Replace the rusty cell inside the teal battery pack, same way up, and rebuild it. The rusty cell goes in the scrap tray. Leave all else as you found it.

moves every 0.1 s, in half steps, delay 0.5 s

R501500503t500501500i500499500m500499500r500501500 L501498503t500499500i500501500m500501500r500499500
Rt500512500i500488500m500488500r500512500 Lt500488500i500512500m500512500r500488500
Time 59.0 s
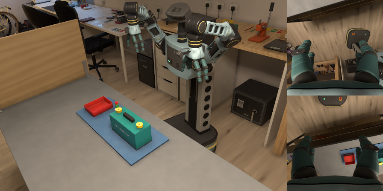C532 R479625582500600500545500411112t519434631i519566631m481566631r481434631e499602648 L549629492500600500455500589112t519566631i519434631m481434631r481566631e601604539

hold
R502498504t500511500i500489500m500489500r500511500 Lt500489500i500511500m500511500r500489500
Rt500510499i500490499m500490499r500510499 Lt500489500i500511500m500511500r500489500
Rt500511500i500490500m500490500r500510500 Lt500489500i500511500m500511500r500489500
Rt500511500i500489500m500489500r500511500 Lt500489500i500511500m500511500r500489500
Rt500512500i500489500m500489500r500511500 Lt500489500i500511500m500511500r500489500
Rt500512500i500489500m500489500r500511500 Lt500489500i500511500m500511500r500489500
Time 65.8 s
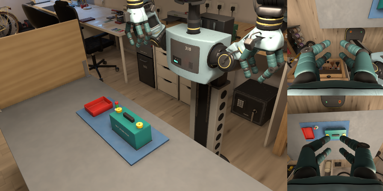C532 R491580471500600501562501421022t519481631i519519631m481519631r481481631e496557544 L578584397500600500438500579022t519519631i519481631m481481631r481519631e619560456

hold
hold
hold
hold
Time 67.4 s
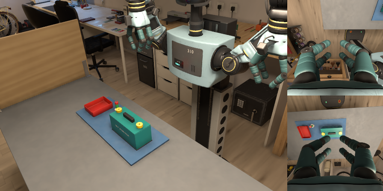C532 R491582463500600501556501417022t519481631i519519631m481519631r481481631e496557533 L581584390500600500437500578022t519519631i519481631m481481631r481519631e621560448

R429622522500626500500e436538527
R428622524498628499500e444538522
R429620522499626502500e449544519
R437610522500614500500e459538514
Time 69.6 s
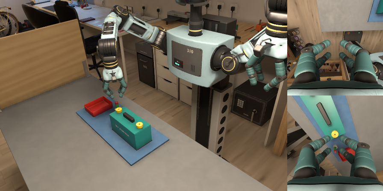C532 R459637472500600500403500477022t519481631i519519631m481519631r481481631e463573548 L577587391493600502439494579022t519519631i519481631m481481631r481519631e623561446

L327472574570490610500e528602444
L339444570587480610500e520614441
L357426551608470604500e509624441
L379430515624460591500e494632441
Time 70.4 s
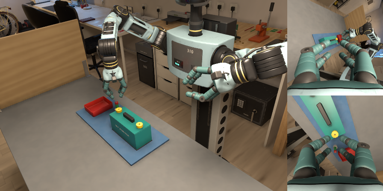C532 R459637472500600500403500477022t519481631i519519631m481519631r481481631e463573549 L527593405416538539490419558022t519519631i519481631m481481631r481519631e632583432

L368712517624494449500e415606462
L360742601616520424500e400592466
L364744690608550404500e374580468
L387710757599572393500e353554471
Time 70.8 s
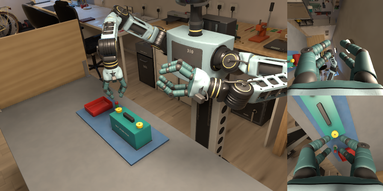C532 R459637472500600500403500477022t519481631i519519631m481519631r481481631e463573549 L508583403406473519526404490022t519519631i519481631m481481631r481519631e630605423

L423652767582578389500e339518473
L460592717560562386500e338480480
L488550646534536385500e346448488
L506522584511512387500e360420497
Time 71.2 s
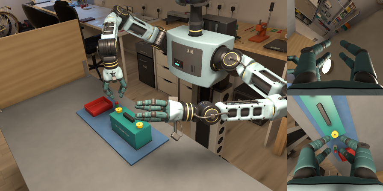C532 R459637472500600500403500477022t519481631i519519631m481519631r481481631e463573549 L486615400401491494511432427022t519519631i519481631m481481631r481519631e617624416

L519502540492494393500e375404507
L526486508477480402500e391400515
L531474490467472413500e404398527
L535462477461466425500e421406531
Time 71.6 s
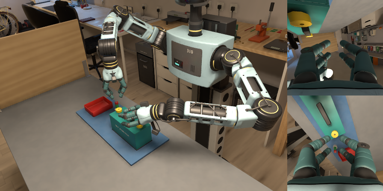C532 R459637472500600500403500477022t519481631i519519631m481519631r481481631e463573549 L471646441418541540452489413022t519519631i519481631m481481631r481519631e592630412

L536456471459462439500e436412534
L533450469459462450500e450420534
R503500502 L531452472464466461500e462434532
L525458478469472472500e471448529
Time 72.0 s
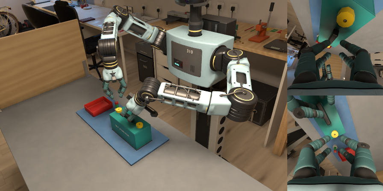C532 R459637472500600500403500477022t519481631i519519631m481519631r481481631e463573549 L474649451458580543454522414022t519519631i519481631m481481631r481519631e571616412

L518468483477480480500
L511480491485488490500
hold
L503496499
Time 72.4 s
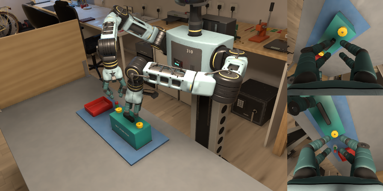C532 R459637472500600500403500477022t519481631i519519631m481519631r481481631e463572549 L480643446487598517481514403022t519519631i519481631m481481631r481519631e560601417

L502498501500500500500
hold
hold
R501512503500530500500 L502512501500534500500
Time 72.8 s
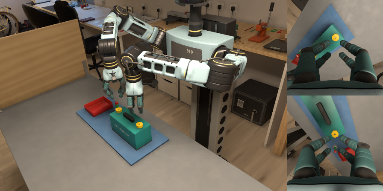C532 R459637472500600500403500477022t519481631i519519631m481519631r481481631e463573549 L483638443499600501496501400022t519519631i519481631m481481631r481519631e557594421

R501528503500560500500 L503528502500570500500
R503542502500590500500e494508494 L503542502500602500500e499526494
R503548502500602500500e493512493 L503548502500616500500e500526493
R503548502500610500500e487518494 L503550502500622500500e501528496
R502548504498610499500 L505550503500624500500e500530493
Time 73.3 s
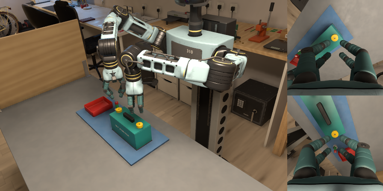C532 R459637472500600500403500477022t519481631i519519631m481519631r481481631e463573549 L484637442500600500497500400022t519519631i519481631m481481631r481519631e556593421

R502548504498608499500 L505548503500622500500e499530494
R502548504500600500500 L503546502500614500500e498528496
R501550503500584500500 L503550502500592500500
R502552501500562500500 L503552502499568502500
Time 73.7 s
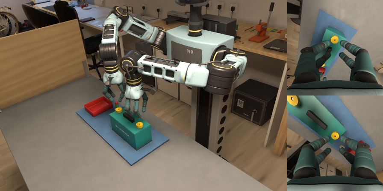C532 R459643472500600500402500520022t519481631i519519631m481519631r481481631e463574548 L484643442500600500450500413022t519519631i519481631m481481631r481519631e556597420

R501538503500538500500 L503540502499538502500
R501520503
hold
R503500502499500502500
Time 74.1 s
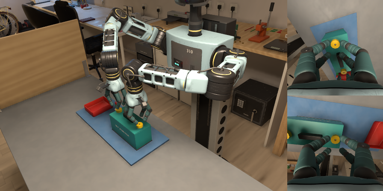C532 R459652473500600500433500574022t519481631i519519631m481519631r481481631e462575547 L484652443501600500406501467022t519519631i519481631m481481631r481519631e556602419

L502498501500500500500
hold
hold
hold
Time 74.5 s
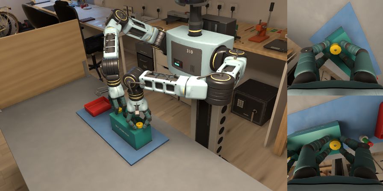C532 R459659473500600500457500590022t519481631i519519631m481519631r481481631e462576545 L484659443500600500400500497022t519519631i519481631m481481631r481519631e557605418

hold
hold
R502498501
R503498499 L502500501
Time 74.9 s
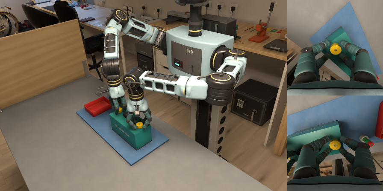C532 R459659473500600500457500590022t519481631i519519631m481519631r481481631e462576545 L484659443500600500400500497022t519519631i519481631m481481631r481519631e557606418

hold
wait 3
Rt500505500i500495500m500495500r500505500 Lt500495500i500505500m500505500r500495500
hold
Rt500505500 Lt500495500i500505500m500505500r500495500
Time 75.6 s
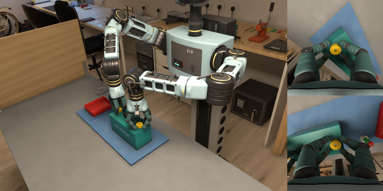C532 R459659473500600500457500590022t519481631i519519631m481519631r481481631e463576545 L484659443500600500400500497022t519519631i519481631m481481631r481519631e557606418

Rt500505500i500495500m500495500r500505500 Lt500495500i500505500m500505500r500495500
Rt500505500i500495500m500495500r500505500 Lt500495500i500505500m500505500r500495500
Rt500505500i500495500 L502498501t500495500i500505500m500505500r500499500
Rt500505500i500501500m500495500r500505500 L502498501t500495500i500505500m500505500r500501500
Rt500505500m500499500r500500499 Lt500494500i500505500m500505500
Rt500504498i500492497m500493497r500507497 Li500506500m500506500
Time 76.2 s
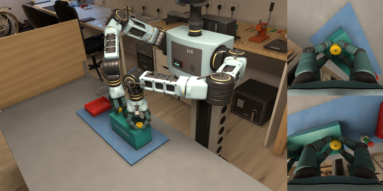C532 R459659473500600500457500590013t519486631i519515631m481515631r481485631e463576544 L484659443500600500400500497013t519514631i519485631m481485631r481515631e557606418

Rt500510494i500479490m500482491r500517491 Lt500495498i500507497m500508497r500491497
Rt500516490i500470484m500473484r500525486 Lt500488493i500517490m500519490r500479491
Rr500523487 Lt500479487i500529481m500530480r500467482
R502496501500476500500t499515492m500476486r500521488 L502498501500476500500t500478487i500530480m500531479r500470482
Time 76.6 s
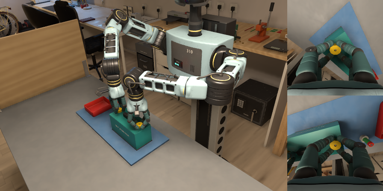C532 R459659473500600500457500590005t519491631i519512632m481511631r481489631e463576545 L484659443500600500400500497003t519509632i519490631m481490631r481514632e557606418

R502498501500432500500t499511495i500482491m500482490r500516492 L502498501500430500500t499482489i500527482m500528481
R502498501500390500500t499510495e482524505 L502498501500388500500r500476484e499494502
R502498501500366500500i500483491m500484491r500515492 L501498503500366500500
R502500501499358502500t499512493i500480488m500481488r500518489 L502500501500360500500m500524483
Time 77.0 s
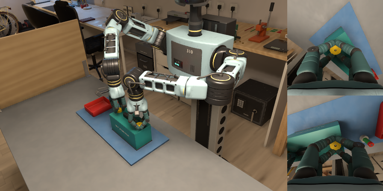C532 R459659473500600500457500590000t519495630i519507629m481507630r481495628e463576544 L484659443500600500400500497000t519506631i519494631m481493631r481509630e557606418

R502500501500358500500t499514492i500477486m500478486r500521487e481530507 L502500501500358500500e499494502
R502500501500358500500t499516491i500475484m500476484r500523485 L502500501500356500500
R502500501500358500500e486526503 L502500501500356500500
R503500502500356500500 L503500502500358500500
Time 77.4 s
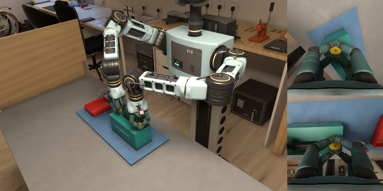C532 R459659473500600500431500573000t520496629i519505629m481504629r481497628e461578545 L484659443501600500406500467000t521502629i519496630m481499629r481504629e557606418

R503500502500356500500e488524504 L503500502500358500500e499492502
R503500502500356500500 L504500501500358500500
R503500502500358500500e490522500 L504500501500356500500
R503500502499358502500 L505500503500356500500
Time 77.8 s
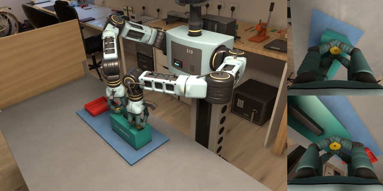C532 R459659473500600500400500498000t520497628i519505629m481503629r481497628e458583546 L484659443500600500461500408000t521502629i519496630m481499629r481504629e556604418

R503500502499358502500r500523485 L505500503500356500500e499492502
R503500502499356502500 L505500503500358500500
R503500502500356500500e494520498 L505500503500358500500
R503500502502358501500 L505500503500358500500
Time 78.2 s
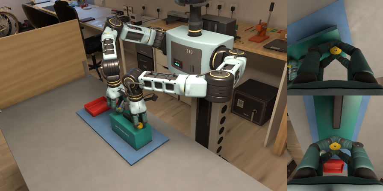C532 R459659472500600500435500424000t520499628i519505629m481503628r481497628e455587548 L484659443500600500542500409000t521502629i519496630m481499629r481504629e556603418

R503500502502358501500 L504500505498358499500e498490503
R502500504499358502500 L502500504498358499500
R502500504499356502500e496516499 L502500504500356500500e497486505
R502500504499356502500 L502500504500356500500
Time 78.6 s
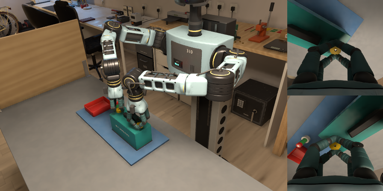C532 R459659472500600499512499401000t521499628i519505629m481503628r481497628e453590548 L484659443500600500596500471000t521502629i519496630m481499629r481504629e557602418

R501500503499356502500e498512496 L501500506500356500500
R501500503500358500500 L501500506500358500500
R501500503499358502500 L501500506500358500500
R501500503499358502500e497514498 L499500504500358500500e496488507
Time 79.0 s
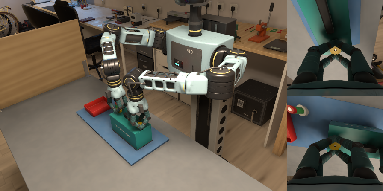C532 R459659472500600500582500443000t521498628i519505629m481503628r481497628e452593549 L484659442500600500586500551000t521502629i519496630m481499629r481504628e557600419

R501500503499358502500 L499500504501358498500
R501500503499382502500 L499500504500382500500
R501500503500426500500 L499500504500426500500
hold
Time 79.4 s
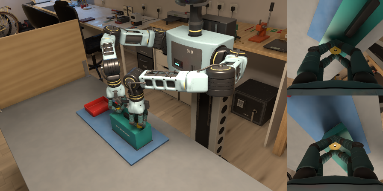C532 R459659472500600500597500523000t521499628i519505629m481502628r481497628e452596549 L484659442500600500519500598000t521502629i519496630m481499629r481504628e557598419

Rt498512493i500478486m500480487r500520487
Rt498508495i500482490m500485491r500516491
hold
Rt499508496i500483491m500486492r500515492 Lt498484491r500477485
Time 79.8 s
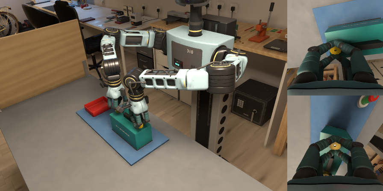C532 R459659473500600500551500586000t521499628i519505629m481502628r481497628e451598549 L484659443500600500442500581000t521502629i519496630m481499629r481504629e557596420

Rt499502498i500490494m500492495r500508495 L498502503t498491495i500519488m500515490r500485491
R499502502t499491502i500504500m500506501r500495501 Lt498506500i500500497m500497499r500502499
Rt499484503i500514502m500516502r500485502 L498504503500504500500t498516502i500486501m500483502r500514502
R500504500500510500500t499483503i500515503m500518503r500484503 L498504503500512500500t499518503i500484502m500481503r500516503
R501502503500548500500t499485502i500516503m500517503r500483503e502492497 L499502502500550500500t499517502i500483502m500480502r500518503
R502498501500592500500t499495500i500508501m500509501r500491501 L502498501500592500500t499507501m500485501r500510502
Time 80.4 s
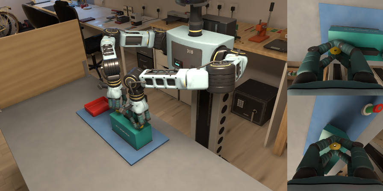C532 R459659473500600500538500592000t521498628i519505629m481502628r481497629e451599549 L484659443500600500431500572000t521502629i519496630m481499629r481504629e557596420

R503496502500626500500t499499500i500502500m500502500r500498500 L503496502500626500500t499501500i500497500m500496500r500503500e498506499
R503496502500638500500t499502500m500499500 L503496502500638500500i500501500m500502500r500499500
R502496501500642500500m500498500r500502500e505486496 L503496502500642500500
R502496501500642500500 L502496501500642500500t500499500i500502500
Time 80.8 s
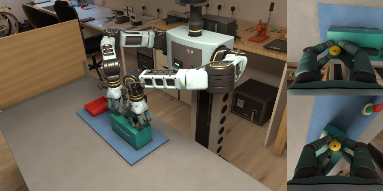C532 R459660473500600500541500591017t520482631i519516631m481516631r481484631e451599549 L484660443500600500434500575016t519517631i519485631m481485631r481515630e557596420

R502496501500642500500i500499500e508482496 L502496501500642500500e497510498
R502498501501642498500 L502498501500642500500
R502496501500642500500e507482497 L502498501500642500500
R502496501498642499500 L502496501500642500500
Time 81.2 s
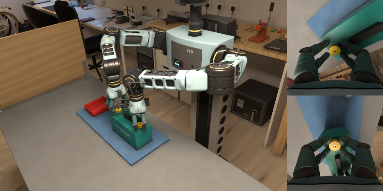C532 R459659473500600500590500543024t519480631i519521631m481521631r481479631e451597549 L484659443500600500498500600025t518520631i519479631m481478631r481521631e557597419

R502496501500642500500e507482497 L502496501500642500500e498508499
R501498503499642497500 L502496501500642500500
R502498501501644498500e508484496 L502500501500642500500
R501498503500644500500 L502500501500642500500
